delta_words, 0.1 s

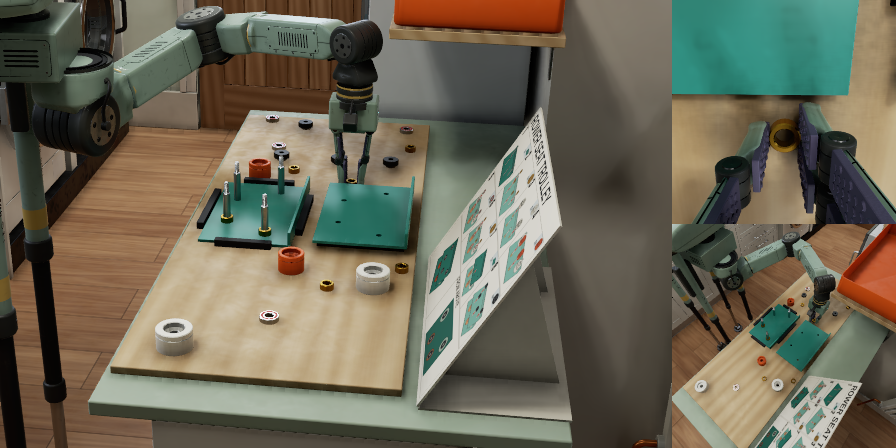R 46 765 1861, 0 100 0, -99 0 11, 19. Base. Camera 796, 1 42 91, 100 -2 0

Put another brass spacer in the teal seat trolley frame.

R left 6 up 24 near 2 close 9 B500500500
